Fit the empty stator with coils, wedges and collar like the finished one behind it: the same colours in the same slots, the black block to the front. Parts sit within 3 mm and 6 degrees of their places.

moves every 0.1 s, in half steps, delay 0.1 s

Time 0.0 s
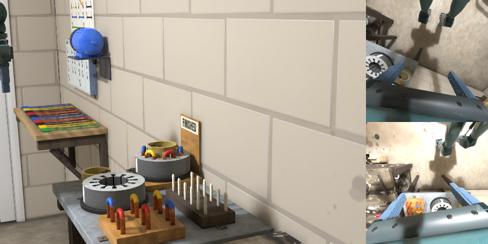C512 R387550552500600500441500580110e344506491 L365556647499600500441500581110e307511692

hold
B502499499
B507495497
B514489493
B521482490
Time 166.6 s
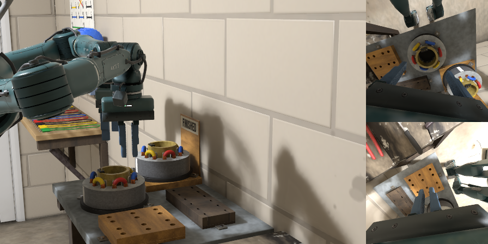C512 R468579546500600500401500484013e442532476 L449582612499600500511500599098e412525676

hold
hold
hold
hold
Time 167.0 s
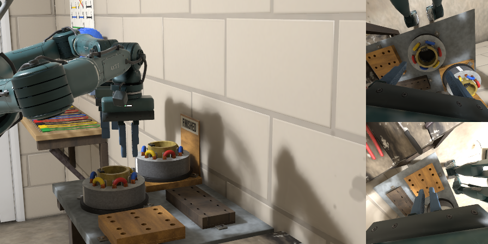C512 R468579546500600500401500484013e442532476 L449582612499600500511500599098e412524676

hold
hold
hold
hold
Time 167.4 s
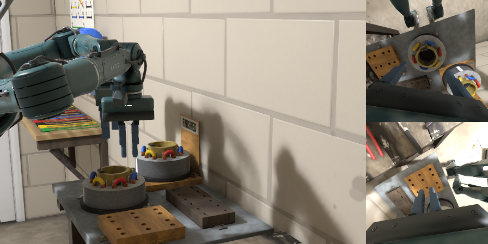C512 R468579546500600500401500484013e441532476 L449582612499600500511500599098e412524676

done
